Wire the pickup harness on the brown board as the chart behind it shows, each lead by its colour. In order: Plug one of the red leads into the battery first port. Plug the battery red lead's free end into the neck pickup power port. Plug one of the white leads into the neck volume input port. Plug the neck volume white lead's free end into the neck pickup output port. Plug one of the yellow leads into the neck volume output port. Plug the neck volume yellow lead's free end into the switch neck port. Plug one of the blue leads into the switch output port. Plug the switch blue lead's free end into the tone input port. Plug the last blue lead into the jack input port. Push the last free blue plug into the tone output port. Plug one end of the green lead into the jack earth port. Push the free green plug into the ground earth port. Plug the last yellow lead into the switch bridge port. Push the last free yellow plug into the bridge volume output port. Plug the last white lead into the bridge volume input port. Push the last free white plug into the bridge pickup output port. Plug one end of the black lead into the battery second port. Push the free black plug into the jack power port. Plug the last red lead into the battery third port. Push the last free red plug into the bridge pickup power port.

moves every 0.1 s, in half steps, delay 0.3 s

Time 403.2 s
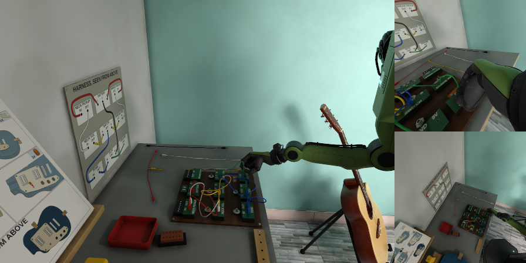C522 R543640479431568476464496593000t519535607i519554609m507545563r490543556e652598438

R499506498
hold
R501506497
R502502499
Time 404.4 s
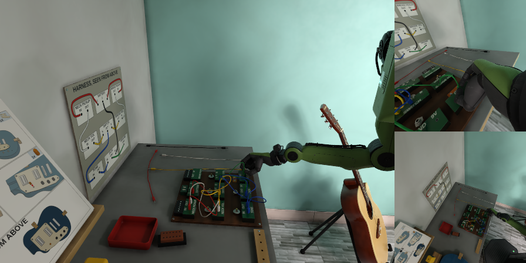C522 R543640479431568476464497593000t519535607i519554609m507545563r490543556e652598438

R500506500
R500508500
hold
hold
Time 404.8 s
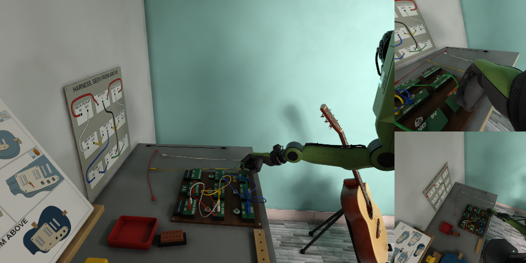C522 R543640479431568476464497593000t519535607i519554609m507545563r490543556e652598438

R500510500
R500514500
R500516500
R500520500
R500520500
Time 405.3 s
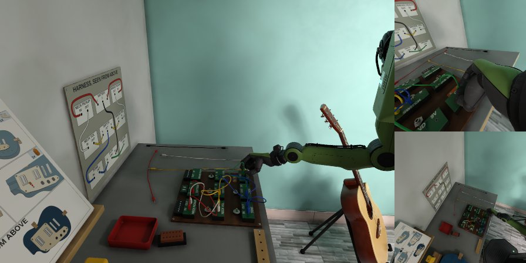C522 R543641479431568476464496593000t519535606i519554608m507545563r490543556e652598438

R498518501
hold
hold
R502508499499500498500t501516492i503484489
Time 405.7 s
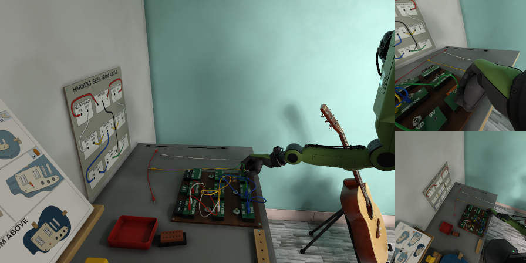C522 R543642479431568476464496593000t519535606i519554608m507545563r490543556e651598438

R503502497500500500500t500506498i501494497
Rt500499500i500501500
R504502499
R506496500t500498500i500502500
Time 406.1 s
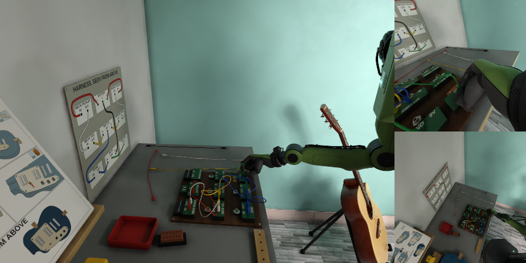C522 R543642479431568476464496593000t519535606i519554608m507545563r490543556e651598438

R510488503t500497500i500502500
R515478505t500493500i499509499m500499502r500499502
R517468506502500499500t499496500m500499506r500499505
R511454513t499499500i499506499m500498507r500498506
